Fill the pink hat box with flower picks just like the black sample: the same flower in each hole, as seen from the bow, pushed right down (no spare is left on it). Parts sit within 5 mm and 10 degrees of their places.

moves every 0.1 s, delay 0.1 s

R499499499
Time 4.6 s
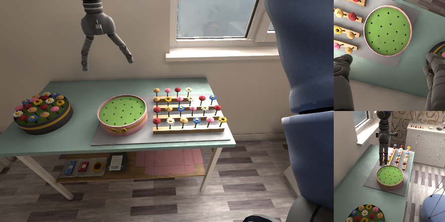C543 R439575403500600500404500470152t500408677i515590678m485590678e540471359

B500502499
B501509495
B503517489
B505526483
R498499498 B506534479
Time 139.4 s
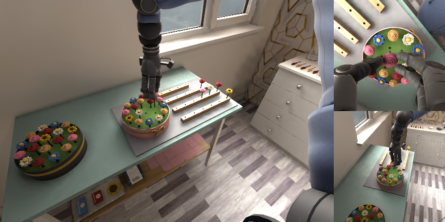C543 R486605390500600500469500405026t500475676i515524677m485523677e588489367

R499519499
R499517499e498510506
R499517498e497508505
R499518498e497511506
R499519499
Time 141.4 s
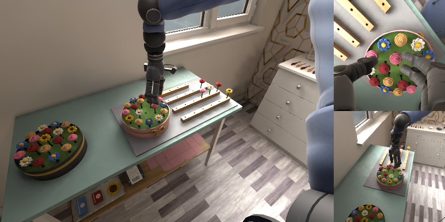C543 R491612395500600500471500404050t500464676i515535678m485536678e591493369

R540500539500493500500t500499500i500501500e524507495
R540500539501492499500e521507496
R540500539501492499500e518506496
R540500538501493499500e515505496
R540500538501493499500e513505497
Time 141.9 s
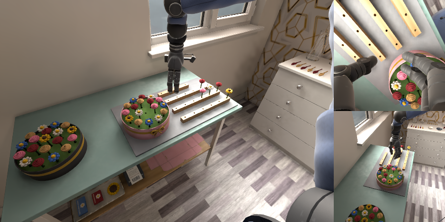C543 R514612418499600499486499401052t500462677i515536678m485537678e605495364

R540500538501493499500e510505498
R540500538501493499500e508506499
R540500539501493499500e506506500
R540500539501493499500e503506502
R538501537501493499500e500506503
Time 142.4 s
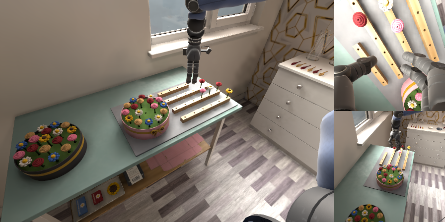C543 R534612438499600499498499400052t500462677i515537678m485537678e609497363

R536506535501493499500e497509506
R531512530501494499500e499517509
R519517519501495499500e504525510
R509519508501497500500
R502512501501498500500
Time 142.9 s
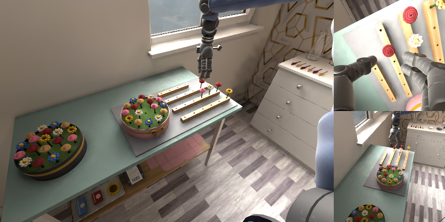C543 R551618455500600499510499400052t500462677i515537678m485537678e610504366

hold
R498497498
hold
R499501499t500504500i500496500m500495500
R500510498t500512500i500488500m500487500
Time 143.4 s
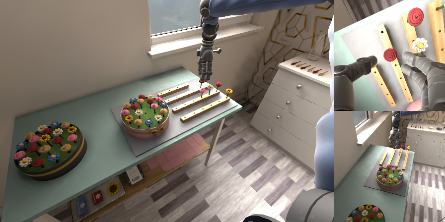C543 R552621455500600500512500401052t500462677i515537678m485537678e611506367

R501517497t500512500
R501514497t500504500i500497500m500498500
R499507498t500506498i500495499m500494498
Rt500513496i500490497m500489497
Rt500521493i500484495m500483495
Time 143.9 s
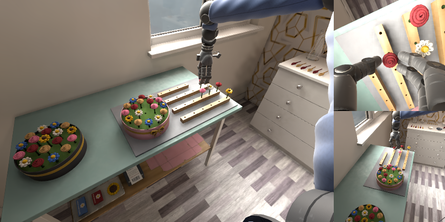C543 R552628455500600500512500401032t500472676i515527678m485527678e611510368

Rt500520493i500484495m500484495
R500496499i500484495
R500486499t500517494i500485496m500486496
R499474498t500516494i500486496m500487496
R499460498t500515494
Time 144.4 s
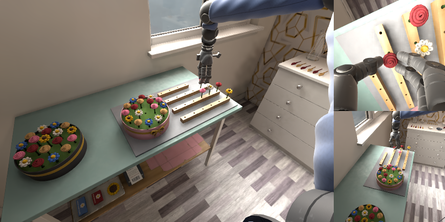C543 R552626455500600500512500401026t500476676i515525677m485523678e612509367

R498451497t500515495i500487496m500488496e493478493
R493448493t500514495i500488496
R487451486500500499500m500489496
R477461476i500488497m500489497
R470475468t500513496i500489497
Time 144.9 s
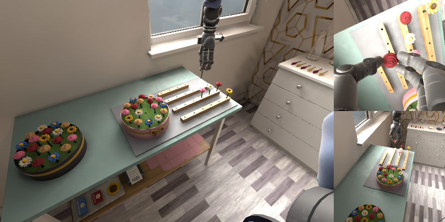C543 R549602452499600500512501401026t500476676i515525678m485523678e611497362

R464487462e496491497
R462495461e496494499
R461498460m500490497e495497501
R461499459t500512496i500490497e495499502
R461499459m500491497e493499503
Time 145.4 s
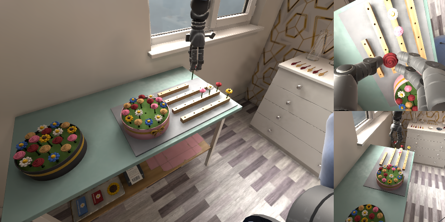C543 R532596434500600501511501401026t500476676i515525678m485523678e610491360

R461499460e491499504
R461500460t500511496e489499504
R461500459e487498505
R461499460e485495504
R461499460e479484499
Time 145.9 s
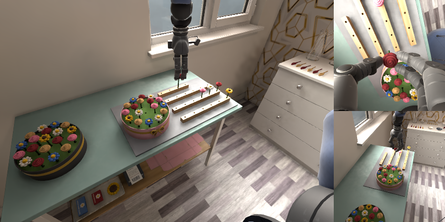C543 R512596412501600501511501401026t500475676i515525678m485523678e605488361

R461499459e477483498
R460498459e478489502
R461499460e478496506
R462501461499500501500e477498507
R465505463e478501508
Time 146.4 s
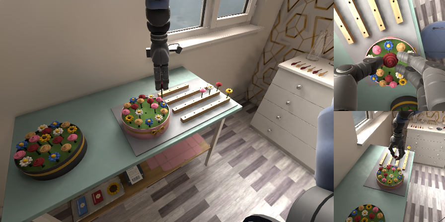C543 R492596392501600501511501401026t500475676i515525678m485523678e592481361

R470510469e479504509
R481516480
R492518491
R498512498
hold
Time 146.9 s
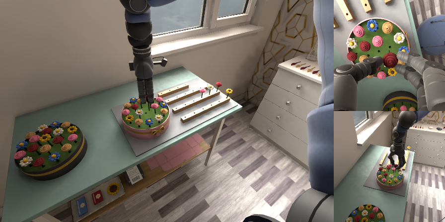C543 R480602379501600500512500401026t500475676i515525678m485523678e582482365

R499499498
hold
hold
hold
R501510499
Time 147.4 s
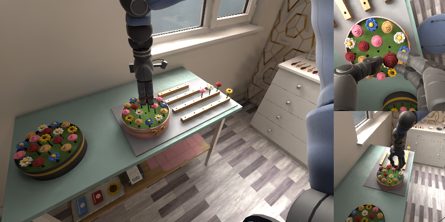C543 R479603379500600500512500401026t500475676i515525678m485523678e582483366

R501520499
R501523499
R500519499e499510506
R499517498
R499517498
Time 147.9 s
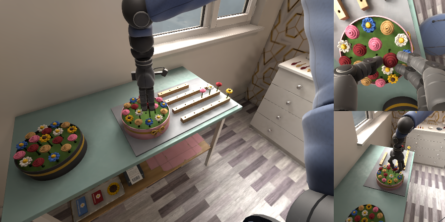C543 R480613379500600500511500401026t500475676i515525678m485523678e581488368

R499519500
R499519501
R499511500
hold
hold
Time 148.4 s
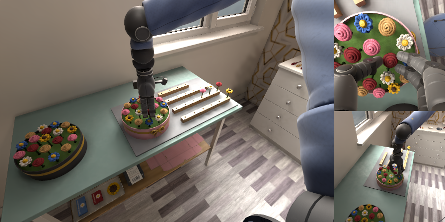C543 R480622379500600499511499401026t500475676i515525678m485523678e579493372

hold
Rt500509497i500493498m500493498
R499498499t500503499i500497499m500498499
Rt500499500i500501500m500501500
R499496499t500498500i500502500m500502500
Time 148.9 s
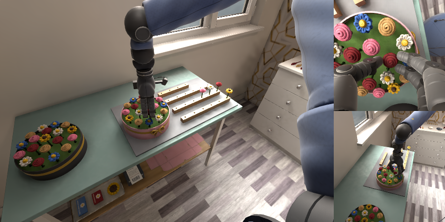C543 R480622379500600499511499401028t500474676i515525678m485524678e579493372

R500485499t500497500i500503500m500503500
R503475500t500496500i500504500m500504500e508487491
R516473507501499500500t500490500i500511500m500511500e520487488
R532478514500498500500t500491500i500509500e534493487
R544488520500497500500t500493500i500506500e543501488
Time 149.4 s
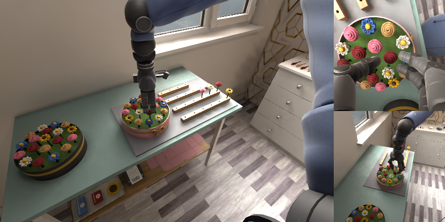C543 R483614381500600500512500401038t500469677i515530678m485529678e584488368

R549497522500497500500e543506489
R550500523500497499500e542509489
R551500523500497499500e542509487
R550500523500496499500e539510487
R550499523501496499500e537509486
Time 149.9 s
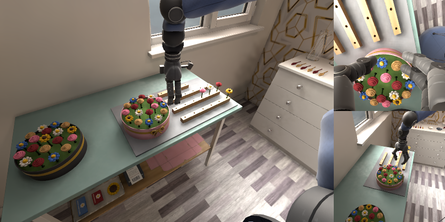C543 R508612393499600499518500402052t500462677i515536678m485536678e607491361

R551500523501497499500e535510486
R551500522501497499500e532511486
R550499523501497499500e530511486
R550499523500497499500e527510487
R551499524500497499500e526510487
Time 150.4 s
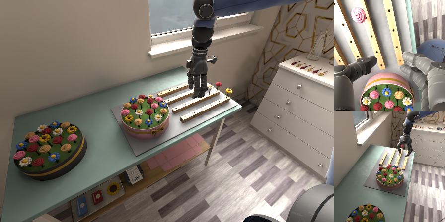C543 R535612406499600500524500403052t500462677i515536678m485536678e626496353

R550500523501496499500e524511487
R550500522501496498500e522511488
R550499522501497498500e519509489
R550499524501497499500e517509490
R550501523501497499500e515510492
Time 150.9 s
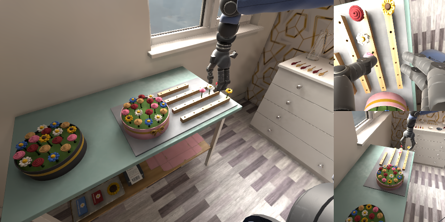C543 R562613419499600499531500405052t500462677i515536678m485536678e639501345

R546505521501497499500e512510495
R540509518501497499500
R526516512501498499500
R512518506501498499500e503516505
R503512501e501513505
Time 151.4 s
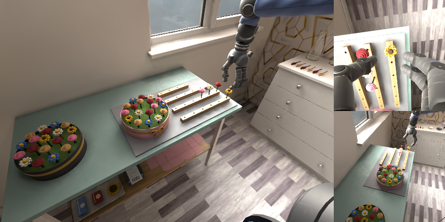C543 R584618429499600500536500407052t500462677i515536678m485536678e645506342

Re501508503
hold
hold
R499510497t500504500i500496500m500496500
R499519495t500512500i500488500m500489500e503516505
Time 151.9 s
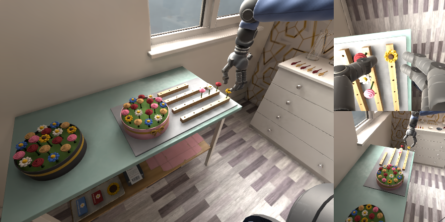C543 R585621430500600500537500407052t500462677i515536678m485536678e646509343

R499516495t500512500m500489500e503517505
R499505498t500507500i500494500m500493500
R499499498t500505498i500496499m500496499
R499498498t500512496i500491498m500491498
Ri500490497
